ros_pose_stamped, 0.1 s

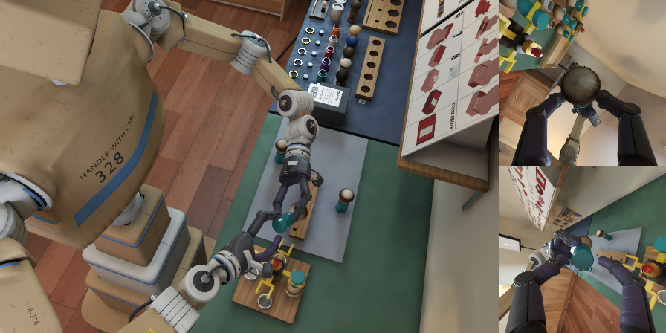R 453 -21 297, 41 85 -33, 23 -45 -86, 48, tips 0 -33 146, 0 32 147. L 472 21 285, 15 -98 -10, 63 2 78, 27, tips 0 20 146, 0 -23 146. Base. Camera 506 -417 1151, -16 52 -84, 95 33 2
right_pose: {position: {x: 0.4534, y: -0.0208, z: 0.2974}, orientation: {x: -0.817, y: 0.013, z: -0.241, w: 0.524}}
right_gripper: {position: 0.0481}
right_thumb: {thumb_x: 0.0000, thumb_y: -0.0327, thumb_z: 0.1458}
right_index: {index_x: 0.0000, index_y: 0.0320, index_z: 0.1467}
left_pose: {position: {x: 0.4717, y: 0.0205, z: 0.2845}, orientation: {x: 0.679, y: 0.297, z: -0.172, w: 0.649}}
left_gripper: {position: 0.0266}
left_thumb: {thumb_x: 0.0000, thumb_y: 0.0202, thumb_z: 0.1461}
left_index: {index_x: 0.0000, index_y: -0.0230, index_z: 0.1463}
base: {forward: 0.0000, left: 0.0000, turn_left: 0.000}

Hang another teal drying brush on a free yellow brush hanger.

right_pose: {position: {x: 0.4553, y: -0.0174, z: 0.2969}, orientation: {x: -0.817, y: 0.014, z: -0.242, w: 0.524}}
right_gripper: {position: 0.0483}
right_thumb: {thumb_x: 0.0000, thumb_y: -0.0328, thumb_z: 0.1458}
left_pose: {position: {x: 0.4718, y: 0.0206, z: 0.2846}, orientation: {x: 0.679, y: 0.297, z: -0.172, w: 0.649}}
left_gripper: {position: 0.0119}
left_thumb: {thumb_x: 0.0000, thumb_y: 0.0108, thumb_z: 0.1432}
left_index: {index_x: 0.0000, index_y: -0.0093, index_z: 0.1424}
base: {forward: 0.0000, left: 0.0001, turn_left: 0.000}
